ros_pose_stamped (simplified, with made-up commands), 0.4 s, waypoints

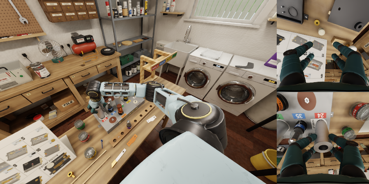R 566 -139 156, 28 7 -96, -1 100 7, 27, tips 19 -22 130, 19 22 130, -19 23 130, -19 -22 130. L 419 478 131, 27 18 -95, -31 95 9, 50, tips 19 33 131, 19 -33 131, -19 -33 131, -19 33 131. Base. Camera 110 -58 680, 49 -52 -70, -73 -69 0
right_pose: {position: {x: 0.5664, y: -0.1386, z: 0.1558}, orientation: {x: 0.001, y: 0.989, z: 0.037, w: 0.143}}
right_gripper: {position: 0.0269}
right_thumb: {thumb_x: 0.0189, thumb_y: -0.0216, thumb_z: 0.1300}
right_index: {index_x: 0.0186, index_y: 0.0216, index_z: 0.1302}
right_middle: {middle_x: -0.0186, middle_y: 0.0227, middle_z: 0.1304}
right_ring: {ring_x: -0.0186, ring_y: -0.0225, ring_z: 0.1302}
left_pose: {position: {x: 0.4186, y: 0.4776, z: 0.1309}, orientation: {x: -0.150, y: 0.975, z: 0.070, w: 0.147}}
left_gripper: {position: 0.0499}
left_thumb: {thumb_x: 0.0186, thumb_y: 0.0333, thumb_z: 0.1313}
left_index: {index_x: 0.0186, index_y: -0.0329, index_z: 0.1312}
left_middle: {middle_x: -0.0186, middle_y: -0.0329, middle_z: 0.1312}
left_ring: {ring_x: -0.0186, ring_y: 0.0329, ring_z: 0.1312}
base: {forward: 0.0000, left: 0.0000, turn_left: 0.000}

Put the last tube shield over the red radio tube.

right_pose: {position: {x: 0.5666, y: -0.1387, z: 0.1424}, orientation: {x: 0.001, y: 0.989, z: 0.037, w: 0.144}}
right_gripper: {position: 0.0119}
right_thumb: {thumb_x: 0.0181, thumb_y: -0.0089, thumb_z: 0.1262}
right_index: {index_x: 0.0186, index_y: 0.0009, index_z: 0.1227}
right_middle: {middle_x: -0.0186, middle_y: 0.0014, middle_z: 0.1224}
right_ring: {ring_x: -0.0186, ring_y: -0.0013, ring_z: 0.1223}
left_pose: {position: {x: 0.4185, y: 0.4777, z: 0.1309}, orientation: {x: -0.150, y: 0.975, z: 0.071, w: 0.147}}
left_gripper: {position: 0.0501}
left_thumb: {thumb_x: 0.0186, thumb_y: 0.0337, thumb_z: 0.1314}
left_index: {index_x: 0.0186, index_y: -0.0335, index_z: 0.1314}
left_middle: {middle_x: -0.0186, middle_y: -0.0335, middle_z: 0.1314}
left_ring: {ring_x: -0.0186, ring_y: 0.0335, ring_z: 0.1314}
base: {forward: -0.0001, left: 0.0000, turn_left: 0.000}
